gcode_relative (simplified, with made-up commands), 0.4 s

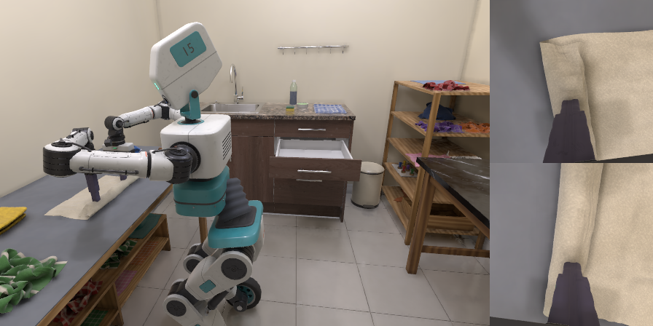R 453 -108 821, 1 0 -100, 100 -4 1, 0. L 454 102 821, 0 0 -100, 100 -4 0, 0. Base. Camera -286 1062 1351, 13 -93 -35, -99 -13 -2

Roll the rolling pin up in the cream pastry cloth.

T1 G91 G1 X12.9 Y-0.3 Z8.1
T2 G91 G1 X12.7 Y-0.4 Z8.2 A0.0 B0.0 C0.0 S0.3
